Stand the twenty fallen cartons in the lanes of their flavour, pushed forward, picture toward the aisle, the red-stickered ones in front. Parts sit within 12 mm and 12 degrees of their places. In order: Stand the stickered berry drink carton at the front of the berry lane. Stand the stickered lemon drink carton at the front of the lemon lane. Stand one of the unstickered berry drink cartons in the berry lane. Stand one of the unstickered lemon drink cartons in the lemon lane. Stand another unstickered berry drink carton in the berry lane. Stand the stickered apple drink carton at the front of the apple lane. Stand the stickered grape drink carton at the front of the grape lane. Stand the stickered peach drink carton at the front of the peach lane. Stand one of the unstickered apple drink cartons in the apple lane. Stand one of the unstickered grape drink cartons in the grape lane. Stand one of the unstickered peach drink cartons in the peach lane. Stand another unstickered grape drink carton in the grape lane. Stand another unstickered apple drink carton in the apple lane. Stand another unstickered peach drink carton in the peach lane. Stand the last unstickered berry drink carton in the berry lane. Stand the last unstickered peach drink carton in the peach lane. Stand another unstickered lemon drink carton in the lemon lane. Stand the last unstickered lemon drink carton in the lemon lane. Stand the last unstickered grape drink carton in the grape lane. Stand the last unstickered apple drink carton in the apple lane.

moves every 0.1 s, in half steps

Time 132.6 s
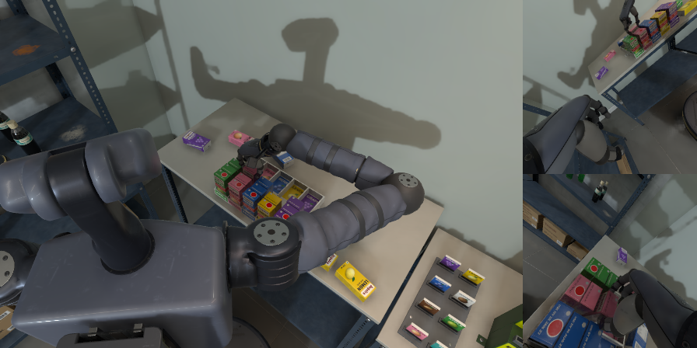C550 R489694412500600500423500564027t515518624i515575625m507544565r490541557l478541552e575646353 L357677381500600500431500428036t515489624i515417625m506457574r490460566l478461559e309641293

R494514494t501505500i500494500r500501500
R499512499t500502500i500498500
R500510500t500499500i500501500r500499500
Rt500498500i500503500r500499500
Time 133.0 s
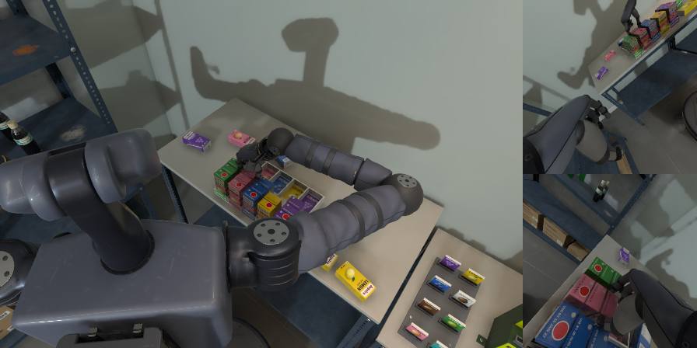C550 R488696411499600500423499564028t515517624i515575626m507544565r490542557l478541552e575647353 L357677381500600500431500428036t515489624i515417625m506457574r490460566l478461559e309641293

Rt500497500i500504500
R500504500
hold
Ri501503500
